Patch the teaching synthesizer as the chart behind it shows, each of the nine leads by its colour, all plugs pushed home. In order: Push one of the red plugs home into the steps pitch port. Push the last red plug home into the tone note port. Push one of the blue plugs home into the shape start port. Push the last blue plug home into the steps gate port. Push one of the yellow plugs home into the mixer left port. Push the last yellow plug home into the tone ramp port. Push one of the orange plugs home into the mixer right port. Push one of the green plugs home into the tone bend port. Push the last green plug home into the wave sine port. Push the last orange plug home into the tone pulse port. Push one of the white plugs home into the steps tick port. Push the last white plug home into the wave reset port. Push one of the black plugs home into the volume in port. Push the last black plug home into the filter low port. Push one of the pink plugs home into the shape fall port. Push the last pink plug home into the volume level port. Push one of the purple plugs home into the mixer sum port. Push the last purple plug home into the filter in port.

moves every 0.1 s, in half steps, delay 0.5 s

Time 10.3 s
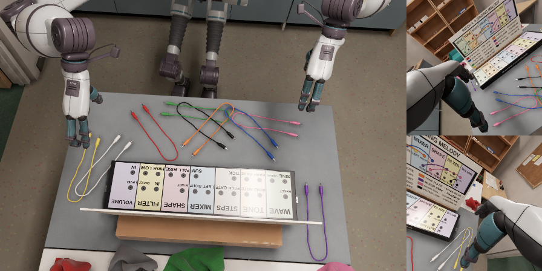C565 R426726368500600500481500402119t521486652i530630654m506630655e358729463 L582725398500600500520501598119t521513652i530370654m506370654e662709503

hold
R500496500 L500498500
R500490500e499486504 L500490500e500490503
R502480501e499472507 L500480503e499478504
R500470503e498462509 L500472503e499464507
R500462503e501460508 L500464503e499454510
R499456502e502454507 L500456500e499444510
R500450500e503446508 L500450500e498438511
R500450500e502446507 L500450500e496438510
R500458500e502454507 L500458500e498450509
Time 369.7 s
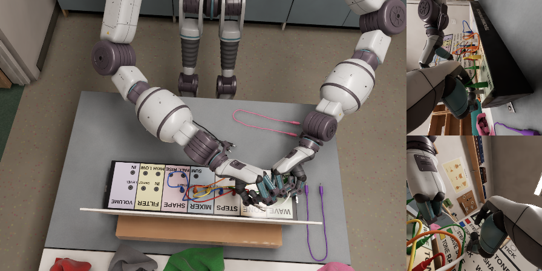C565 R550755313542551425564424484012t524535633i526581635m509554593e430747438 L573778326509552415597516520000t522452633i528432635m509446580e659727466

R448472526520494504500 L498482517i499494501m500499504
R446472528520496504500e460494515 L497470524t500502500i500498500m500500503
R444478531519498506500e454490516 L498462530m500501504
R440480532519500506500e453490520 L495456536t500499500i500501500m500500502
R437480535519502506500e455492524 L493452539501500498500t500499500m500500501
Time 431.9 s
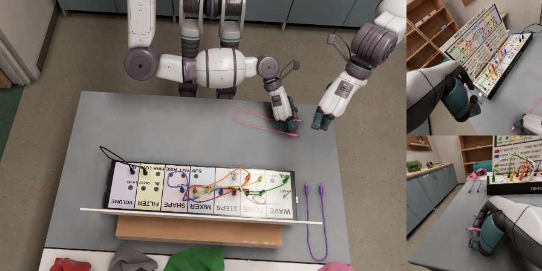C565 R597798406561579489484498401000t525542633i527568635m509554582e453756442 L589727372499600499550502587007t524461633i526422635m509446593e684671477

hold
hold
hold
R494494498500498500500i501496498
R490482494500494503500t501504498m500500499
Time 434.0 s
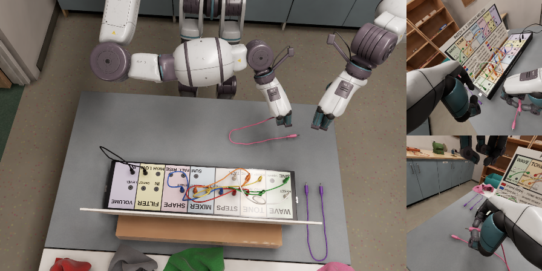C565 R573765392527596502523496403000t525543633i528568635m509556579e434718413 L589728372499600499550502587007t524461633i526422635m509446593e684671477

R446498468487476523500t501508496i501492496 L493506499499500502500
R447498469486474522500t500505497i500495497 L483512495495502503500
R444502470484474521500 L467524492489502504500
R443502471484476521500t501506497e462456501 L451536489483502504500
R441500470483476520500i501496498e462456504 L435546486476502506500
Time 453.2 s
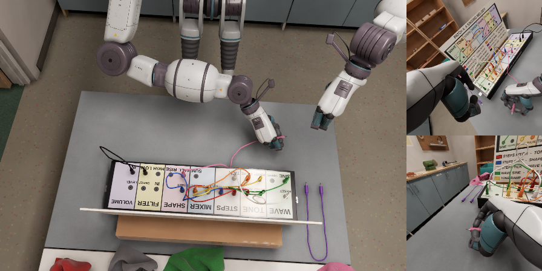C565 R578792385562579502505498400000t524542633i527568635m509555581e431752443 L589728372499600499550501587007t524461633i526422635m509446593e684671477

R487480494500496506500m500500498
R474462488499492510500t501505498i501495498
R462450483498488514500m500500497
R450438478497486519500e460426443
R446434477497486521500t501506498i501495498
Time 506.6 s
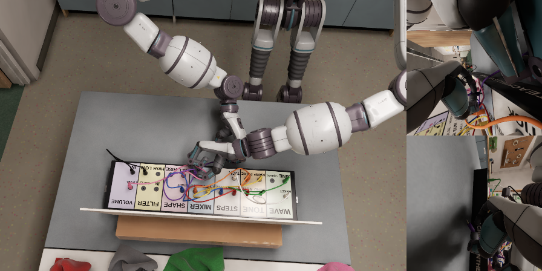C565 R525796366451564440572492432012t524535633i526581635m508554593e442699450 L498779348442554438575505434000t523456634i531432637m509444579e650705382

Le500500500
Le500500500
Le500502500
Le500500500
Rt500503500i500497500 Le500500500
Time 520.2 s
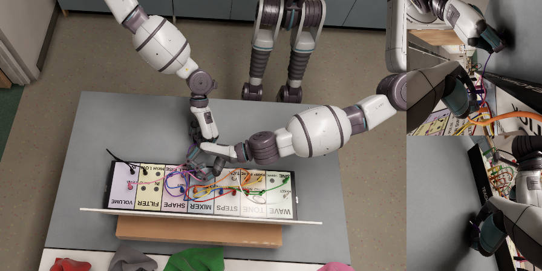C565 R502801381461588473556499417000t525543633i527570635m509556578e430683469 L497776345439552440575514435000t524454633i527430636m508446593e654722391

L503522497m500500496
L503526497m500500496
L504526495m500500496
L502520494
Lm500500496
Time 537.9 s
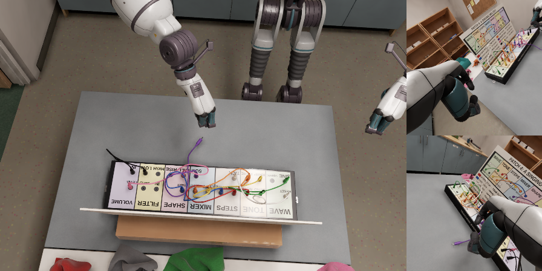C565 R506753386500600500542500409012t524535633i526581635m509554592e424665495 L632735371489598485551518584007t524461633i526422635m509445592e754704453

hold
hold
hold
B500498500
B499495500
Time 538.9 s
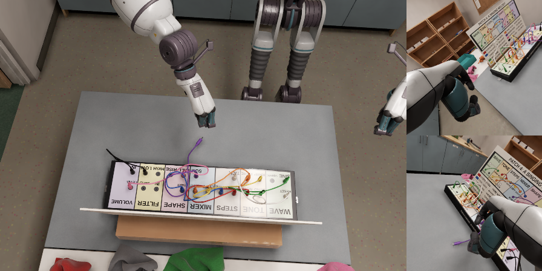C565 R505753386500600500542500409012t524535633i526581635m509554592e423665495 L636735370491598484545519587007t524461633i526422635m509445592e754703455

B496472500
B496469499
B496467499
B496465499
B495464499
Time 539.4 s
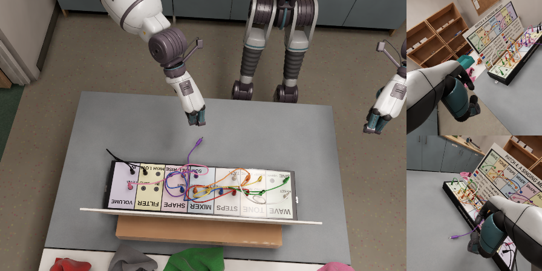C565 R497753388500600500542500409012t524535633i526581635m509554592e416665496 L627735372491598484545519587007t524461633i526422635m509445592e747703456

B495462499
L500500500 B495461500
B495461500
B495461499
B495462499
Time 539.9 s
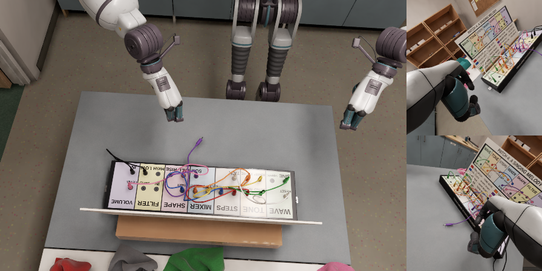C565 R477753392500600500542500409012t524535633i526581635m509554592e396665501 L608735375491598484545519587007t524461633i526422635m509445592e727703460

B495463499
B495464499
B496466499
B496468500
B496471500
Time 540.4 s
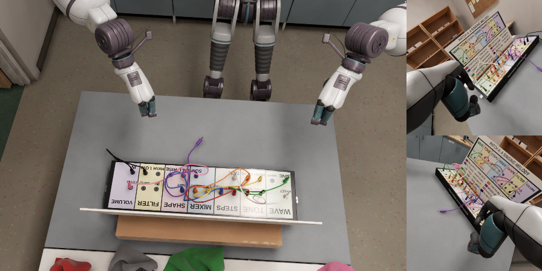C565 R456753396500600500542500409012t524535633i526581635m509554592e375665505 L587735379491598484546519587007t524461633i526422635m509445592e706703463

B497474500
B497478499
B497481499
B498485500
B499489500
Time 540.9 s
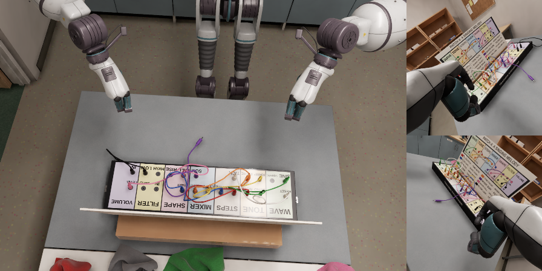C565 R440753400500600500542500409012t524535633i526581635m509554592e361665508 L570735382491598484546519587007t524461633i526422635m509445592e691703466

B499493500
hold
hold
hold
R511504496501498498500
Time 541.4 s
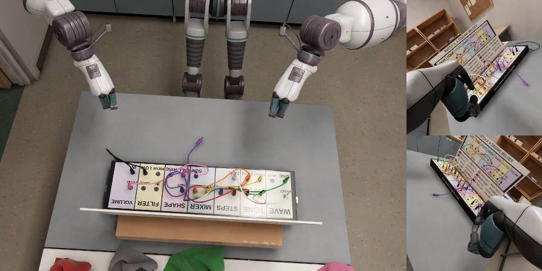C565 R429753402500600500541500409012t524535633i526581635m509554592e348665511 L559735384491598484546519587007t524461633i526422635m509445592e679703468

R521512492501494496500
R537524482502490494500
R555534474505486491500
R576544468506482487500
R587550462508480485500
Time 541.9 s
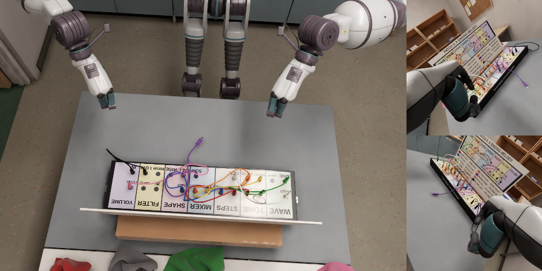C565 R429753402501600501542500409012t524535633i526581635m509554592e348665510 L559735384491598484546519587007t524461633i526422635m509445592e678703468

R591554460508478485500e525530389
R594554460508478485500e532530387
R592552459508478485500e538532390
R592552459509478487500e547536392
R592554461511478488500e553542395
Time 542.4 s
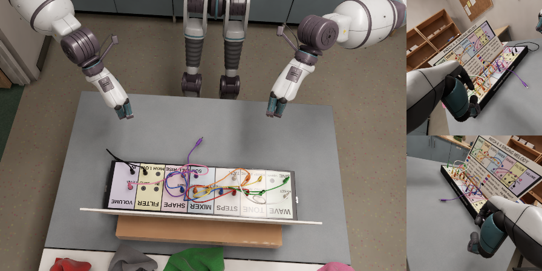C565 R443762396508600505552500415012t524535633i526581635m509554592e349669497 L559735384491598484546519587007t524461633i526422635m509445592e678703468

R594554460509478487500e560548401
R592556461511478488500e565556408
R589550459509480489500e570562418
R581548465509482489500e568562432
R568540472508484491500
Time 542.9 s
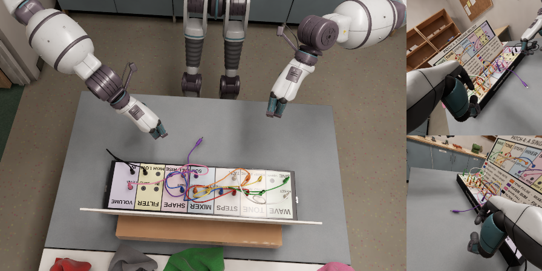C565 R468776386518597517569500428012t524535633i526581635m509554592e359677467 L559735384491598484546519587007t524461633i526422635m509445592e678703468

R547526480505490494500
R529518488503494497500
R512508495
hold
hold
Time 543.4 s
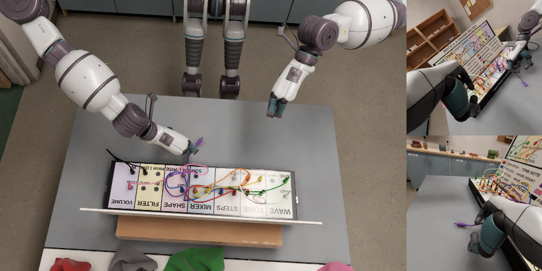C565 R494790376523592532582499443012t524535633i526581635m509554592e380695440 L559735384491598484546519587007t524461633i526422635m509445592e678703468

hold
hold
hold
hold
hold
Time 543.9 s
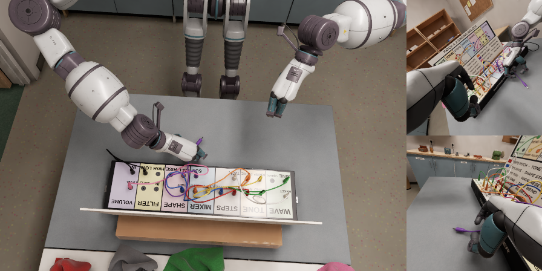C565 R498792375524591534584498446012t524535633i526581635m509554592e384699438 L559735384491598484546519587007t524461633i526422635m509445592e678703468

R498498499
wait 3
R505506507
R510514516
R517524529
R525530535500498500500
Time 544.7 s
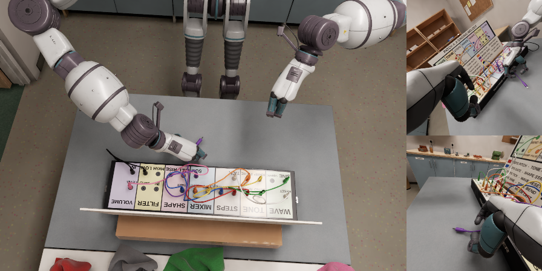C565 R497792375524591533584498445012t524535633i526581635m509554592e384698438 L559735384491598484546519587007t524461633i526422635m509445592e678703468

R525530535e507506495
R519526527e505504494
R511520515499500502500e504506498
R505522512e504510501
R503518505
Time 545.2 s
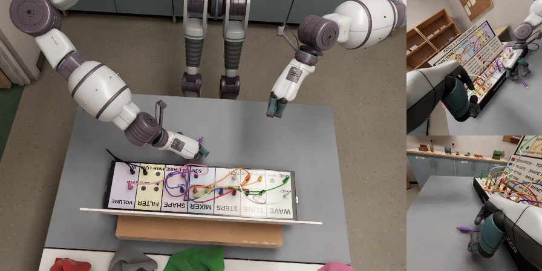C565 R501796380523591534584498446012t524535633i526581635m509554592e385701438 L559735384491598484546519587007t524461633i526422635m509445592e678703468

R500516503
R500516503
hold
Rt500499502
hold
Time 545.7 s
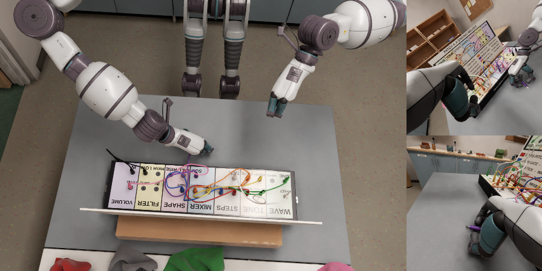C565 R504802384523592533584499446012t524536632i526581635m509554592e386702437 L559735384491598484546519587007t524461633i526422635m509445592e678703468

Rt500501501i500498500m500500499
Rt500504500i501496499m500499496
R500510503t500505500i501495499
Rm500500496
Rt499504500i500497499m500500496
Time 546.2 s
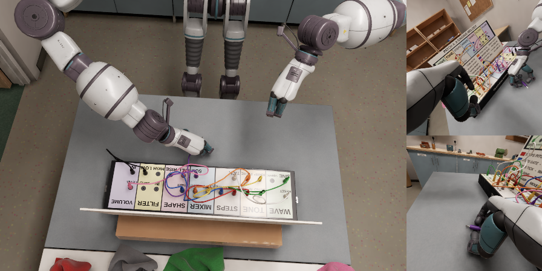C565 R504802384522592533584499446012t525536632i526581634m509554592e386702437 L559735384491598484546519587007t524461633i526422635m509445592e678703468

Rm500500496
Rt499503501i500498500m500500496
Ri500498500m500500496
Rt499503501i500498500m500500496
Ri500497500m500501497
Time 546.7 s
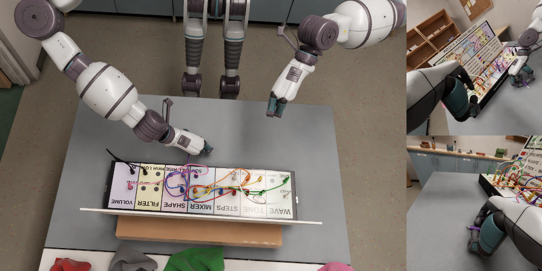C565 R503802385522592533584499446004t526540630i527575633m509554587e386702437 L559735384491598484546519587007t524461633i526422635m509445592e678703468

R503506500t499503500m500501498
Rm500502498
Rt499504500i500497499
R500504500
R500500500
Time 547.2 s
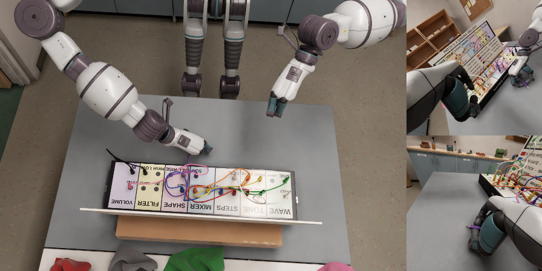C565 R503802385522592533584499446000t526543630i527573633m509554581e386702437 L559735384491598484546519587007t524461633i526422635m509445592e678703468

R500496500i500496499
R500490500
R500484500
R500482500t500502500i500498500
R500474500t500501500i500499500m500499502
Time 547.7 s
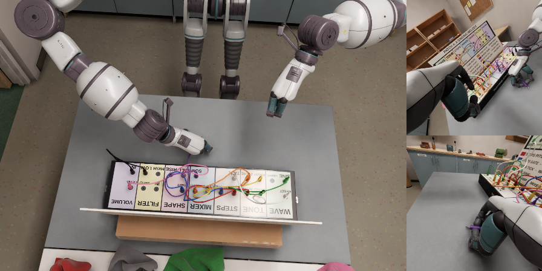C565 R504802385522592533584499446000t525544631i527572633m509556579e386702437 L559735384491598484546519587007t524461633i526422635m509445592e678703468

R500460500m500499503e489474498
R500454500t500503499e489470498
R500460500m500500502e491476498
R500476500
hold
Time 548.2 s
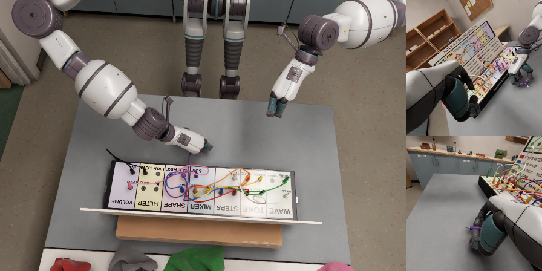C565 R504799385522592533584499446000t525544632i527572635m509556579e385701438 L559735384491598484546519587007t524461633i526422635m509445592e678703468

R500500500
hold
R500500500
R497498497500498500500t501503499i500496499
R494496492500494500500i501496499m500500498
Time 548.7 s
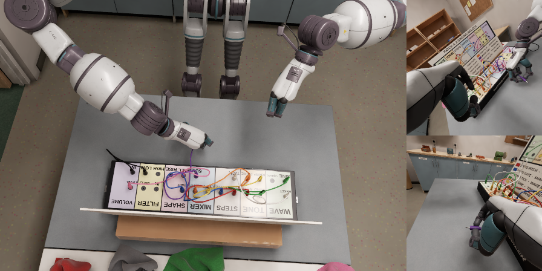C565 R504789385522592533584499446000t524544632i527572635m509555582e383695437 L559735384491598484546519587007t524461633i526422635m509445592e678703468

R487490481498490499500 L496504499
R484484470498484499500t501504499m500500497 L491508498496496502500
R476480463496480502500 L483516493492492503500
R476476460490476502500t501505498i500496498 L469526486488488505500
R475472459486474504500t501504498e510486485 L455538484483482507500
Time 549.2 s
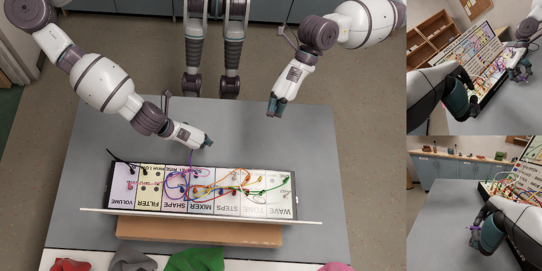C565 R503789384522592533585499447000t524545632i527572635m509555582e383695437 L559735384491598484546519587007t524461633i526422635m509445592e678703468

R473472458482474505500e508480485 L442548481478478507500
R472470456476474506500t501505498i501495498e502478489 L435552477473474506500
R472476459473474506500t501504498i501496498 L432556477472472505500
R470472458472474505500 L428554479469472502500
R469470457472476502500 L428552479469472499500
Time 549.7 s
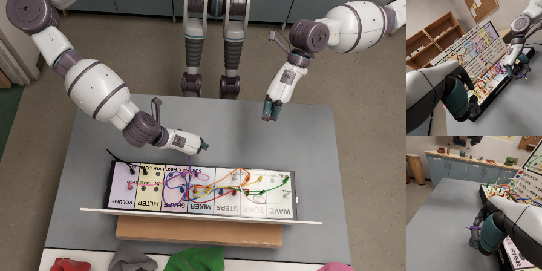C565 R497783375515594531594496465000t525545633i527572635m509555579e385695435 L552740381489596475537527589007t524461633i526422635m509445592e672715467

R469472459472476502500 L428554479469472499500e379606519
R469474459473476500500 L429556478469472499500e378592521
R469474459473474500500t501504499 L428556476470472498500e374582519
R469476459473474497500 L426556478471470496500e372572515
R469474459471476496500 L435548480473474495500
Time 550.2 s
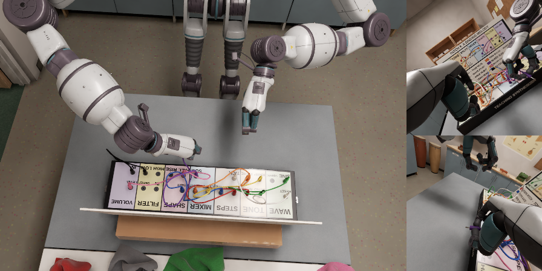C565 R489776362507599509599494489000t525545632i527572635m509555579e384691434 L535753373494587450514550585007t524461633i526422635m509445592e646748469

R468476464473480495500t501505498 L448538486478480494500
R472480468471482493500t501506497i500495497 L460530488484482494500
R477482472471484493500t501507497i501494497 L465526488486484495500
R480486477470486492500t501504498i501497498m500501499e483508522 L462528485487484494500
R480488480471488491500i500496498 L458532484485480492500
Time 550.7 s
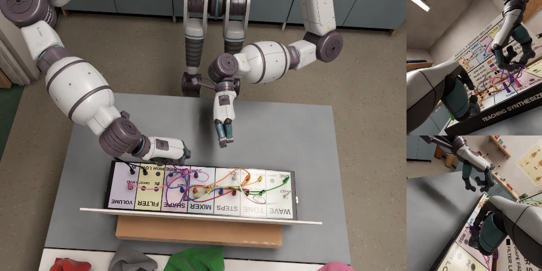C565 R482769351509599487599493512000t525545633i527572635m509555579e383690435 L519764367509573432496568573007t524461633i526422635m509445592e620765472

R480490483470490489500 L461528487488480492500
R482492484468492488500i500496499 L473518492491486495500
R484494488467494487500 L486508495494492498500
R489496491465494485500t501505498i501495498m500500501 L496504499
R492498493465494485500i501496498
